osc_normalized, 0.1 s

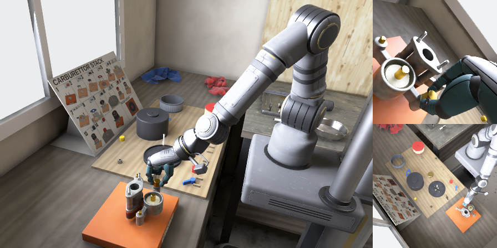R 401 264 934, 10 2 -99, 98 20 10, 5, tips 13 27 104, 13 51 106, 5 37 56. Base. Camera 209 779 1430, 21 -84 -49, -95 -29 9

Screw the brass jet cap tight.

[0.000, 0.000, 0.000, 0.000, 0.000, -0.097, 1.00, 0.000, 0.025, -0.012, 0.006, -0.025, -0.013, 0.000, 0.000, 0.000, 0.000, 0.000, 0.000]
